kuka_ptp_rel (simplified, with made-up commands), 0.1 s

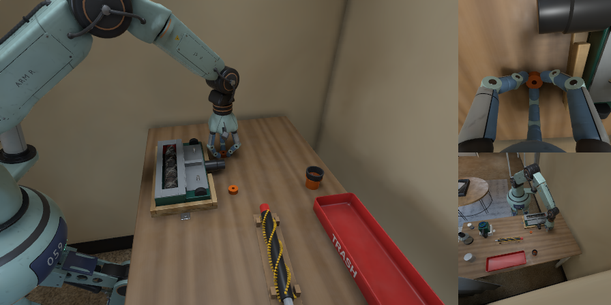R joints -32 39 83 -8 49 -116, 463 306 15, -1 -1 -100, -89 45 0, 21, tips 0 -19 146, 17 9 147, -15 8 146. Torso joints 146. Base. Camera 455 -423 517, 3 82 -57, 100 -4 -1

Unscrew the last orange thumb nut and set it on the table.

PTP_REL {A1 -0.10, A2 -0.13, A3 0.11, A4 -0.02, A5 0.03, A6 0.11}
GRIP(8.0)
SET_thumb({thumb_x 0.0, thumb_y -6.1, thumb_z 2.0})
SET_index({index_x 7.0, index_y 4.1, index_z 2.0})
SET_middle({middle_x -5.2, middle_y 4.0, middle_z 2.2})
